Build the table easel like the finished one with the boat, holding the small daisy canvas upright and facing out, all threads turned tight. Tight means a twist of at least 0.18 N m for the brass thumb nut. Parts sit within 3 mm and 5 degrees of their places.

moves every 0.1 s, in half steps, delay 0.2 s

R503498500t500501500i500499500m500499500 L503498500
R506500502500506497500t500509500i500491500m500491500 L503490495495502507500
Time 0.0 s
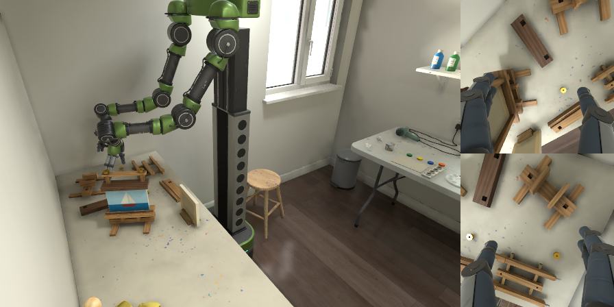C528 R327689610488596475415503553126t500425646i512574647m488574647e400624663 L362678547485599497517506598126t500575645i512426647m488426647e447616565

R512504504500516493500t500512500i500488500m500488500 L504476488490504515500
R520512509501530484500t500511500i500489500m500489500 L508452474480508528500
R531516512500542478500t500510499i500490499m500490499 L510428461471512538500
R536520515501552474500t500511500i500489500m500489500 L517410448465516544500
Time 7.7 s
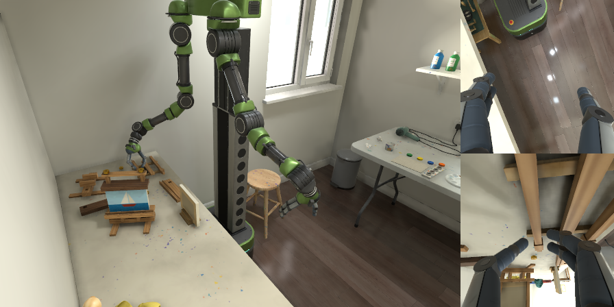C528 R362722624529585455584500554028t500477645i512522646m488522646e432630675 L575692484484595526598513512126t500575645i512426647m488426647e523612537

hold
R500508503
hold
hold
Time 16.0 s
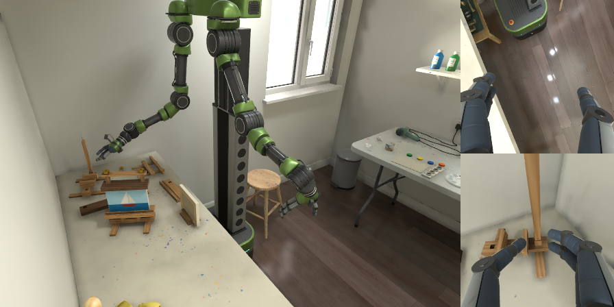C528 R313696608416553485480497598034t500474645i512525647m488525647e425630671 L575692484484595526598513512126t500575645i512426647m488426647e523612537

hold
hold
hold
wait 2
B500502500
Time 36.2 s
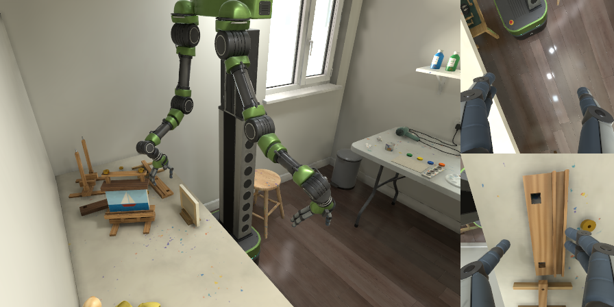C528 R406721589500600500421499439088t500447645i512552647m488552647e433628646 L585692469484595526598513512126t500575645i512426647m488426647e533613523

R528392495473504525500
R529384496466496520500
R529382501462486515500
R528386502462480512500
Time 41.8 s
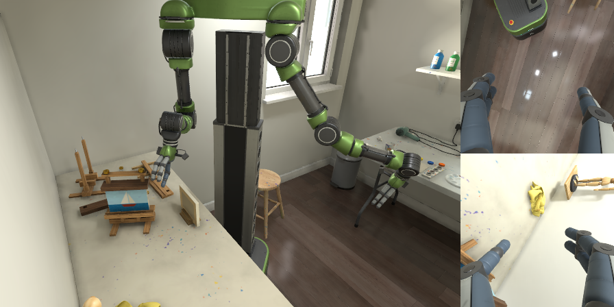C528 R432649479479566428498426432088t500447645i512552647m488552647e446628588 L677692511471595510569513571126t500575645i512426647m488426647e603612520

R383488569516492516500
R389498581520490514500
R395504590524490512500
R402510595526488511500
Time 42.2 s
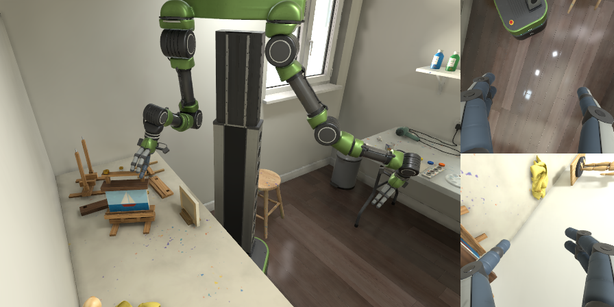C528 R410644487474567431509430429088t500447645i512552647m488552647e452628588 L677692511471595510569513571126t500575645i512426647m488426647e603612520

R407514598529488508500
R412520602530490506500
R418526606529494503500
R426534609530496502500
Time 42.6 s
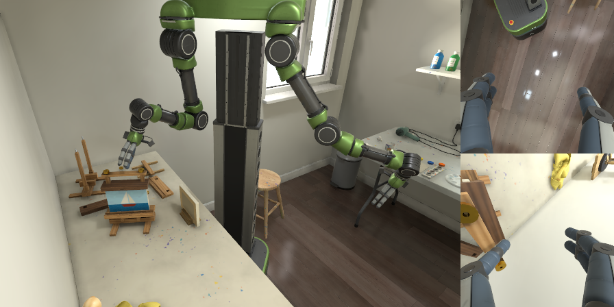C528 R392645503474575439519442421088t500447645i512552647m488552647e458628586 L677692511471595510569513571126t500575645i512426647m488426647e603612520

R434542612530502499500
R444550612528506498500
R457558614526514494500
R467564614526518491500
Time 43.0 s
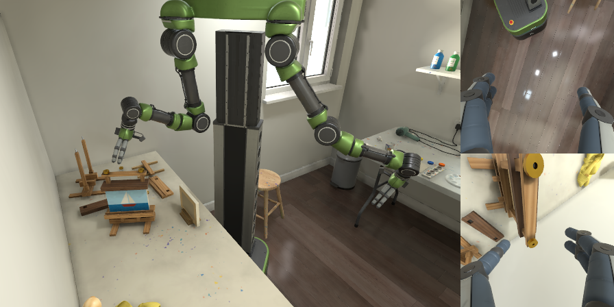C528 R379651522475584453522457412088t500447645i512552647m488552647e461628581 L677692511471595510569513571126t500575645i512426647m488426647e603612519

R480572613522524489500
R491578611521530488500
R503584607519536484500
R514588602517540483500
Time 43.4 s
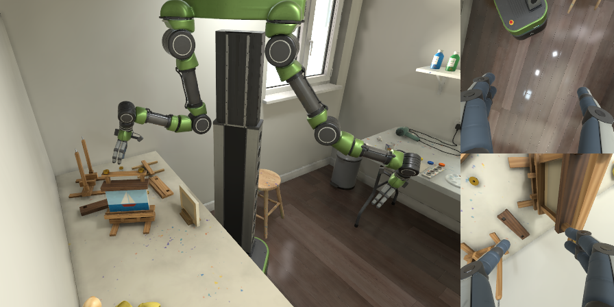C528 R372662543475592468512470405088t500447645i512552647m488552647e464628577 L677692511471595510569513571126t500575645i512426647m488426647e603612519

R523590597514542483500
R531592592513546482500
R537592590511548481500
R544594584511552481500
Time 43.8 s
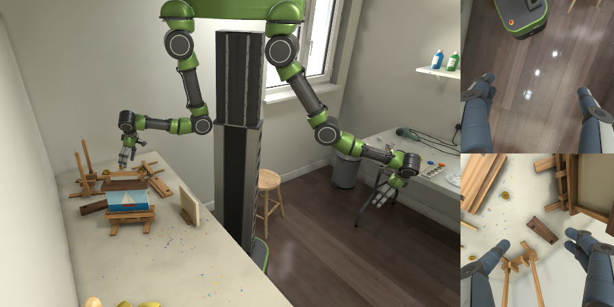C528 R373675559479596481490479403088t500447645i512552647m488552647e466627575 L677692511471595510569513571126t500575645i512426647m488426647e603612519

R549594580508552481500
R554594577508554481500
R558594575505556482500
R561594570505554482500
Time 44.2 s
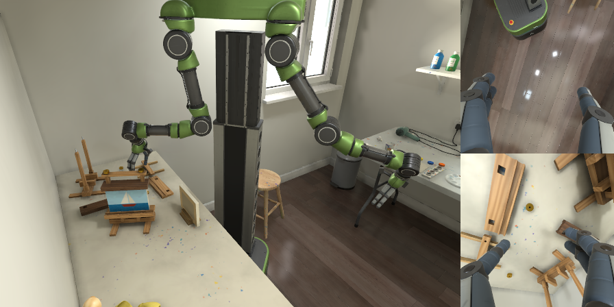C528 R382694577487599494456488411088t500447645i512552647m488552647e466627571 L677692511471595510569513571126t500575645i512426647m488426647e603612519

R554590559503548485500
R544584545504538488500
R527570528501524491500
R514554515501512496500
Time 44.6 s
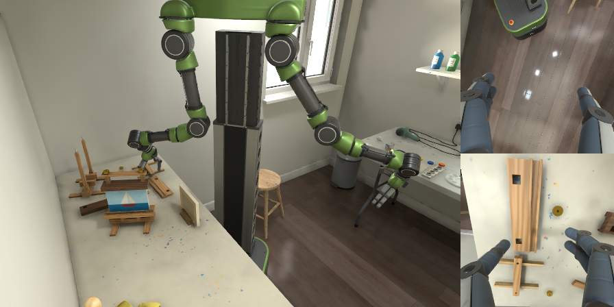C528 R393710589496600499429497430088t500447645i512552647m488552647e463628567 L677692511471595510569513571126t500575645i512426647m488426647e603612519

R503532507
hold
hold
hold
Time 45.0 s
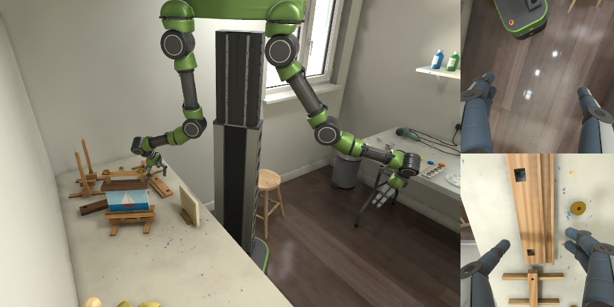C528 R397721593500600500421500438088t500447645i512552647m488552647e459629567 L677692511471595510569513571126t500575645i512426647m488426647e603612519

R501514498501502498500t500502500i500498500m500498500
R503528500t500506500i500497500m500496500
R503540500t500502500i500498500m500498500
R500542500t500506500i500496500m500495500
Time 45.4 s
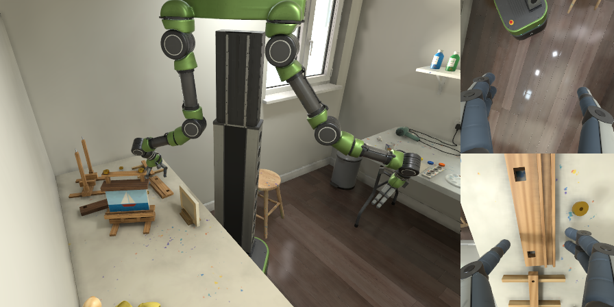C528 R397722593500600500421500439087t500447645i512552647m488552647e459629567 L678692511471595510569513571126t500575645i512426647m488426647e603612519

R500538500t500499500i500499500m500501500
R500532500m500501500
R500520500i500501500
hold
